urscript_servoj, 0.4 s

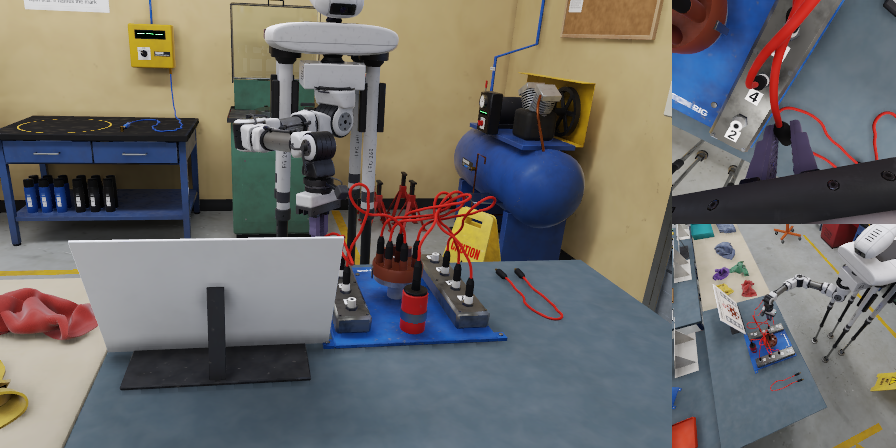R joints 53 88 -84 85 87 -92 -14, 822 -106 138, 6 3 -100, 71 -71 2, 16. Torso joints 674. Base. Camera 2011 -248 605, -93 14 -33, 14 99 4
servoj([0.9294, 1.5379, -1.4677, 1.4775, 1.5203, -1.6036, -0.2446])
rq_move(219)
set_torso([0.674])
set_base([0.000, 0.000, 0.0000])

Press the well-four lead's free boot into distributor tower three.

servoj([0.9890, 1.4774, -1.3639, 1.8378, 1.3772, -1.3629, 0.3283])
rq_move(254)
set_base([0.000, 0.000, -0.0001])
